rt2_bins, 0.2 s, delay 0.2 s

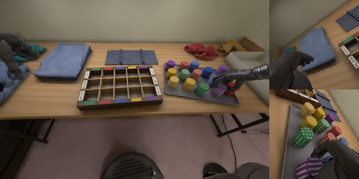R 392 -557 57, 0 -1 -100, 77 64 -1, 46, tips 15 17 124, 24 78 125, 6 78 125, -10 40 65, -21 40 59. L 496 283 237, 0 0 -100, -100 0 0, 96, tips 15 12 123, 21 -106 124, 4 -106 125, -13 -107 122, -28 -104 102. Base. Head -11 43. Camera 152 -17 468, 60 -14 -79, -19 -98 3

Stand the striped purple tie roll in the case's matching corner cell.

0 128 128 128 128 128 128 161 128 129 127 128 127 128 128 127 127 128 128 125 128 128 126 128 128 128 128 128 128 0 128 128 128 128 128 128 128 128 128 128 128 128 128 128 128 128 128 128 128 128
